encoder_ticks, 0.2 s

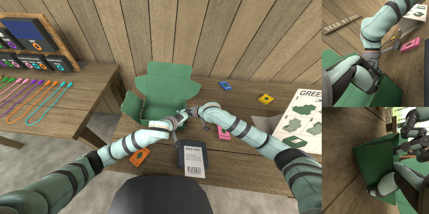R joints 36 48 -41 108 64 -53 -29, 508 -134 21, 55 -6 -83, 10 99 0, 24, tips 13 20 105, 18 58 105, 3 57 105. L joints 38 13 -52 112 23 -67 48, 424 -120 83, 31 -33 -89, -62 64 -45, 0, tips 18 -37 68, 14 -42 105, 5 -37 62. Torso joints 222. Base. Head 0 44. Camera 147 0 558, 61 0 -79, 0 -100 0
2452,2589,1581,3279,2771,1444,1718,24,13,20,105,18,58,105,3,57,105,2475,2193,1459,3320,2309,1282,2594,0,18,-37,68,14,-42,105,5,-37,62,222,0,0,2048,2048,2548

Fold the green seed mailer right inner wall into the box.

2452,2592,1582,3283,2772,1444,1718,24,12,21,105,18,57,105,3,57,106,2479,2190,1460,3311,2311,1276,2593,0,17,-37,67,12,-49,106,5,-37,62,221,0,0,2048,2048,2547
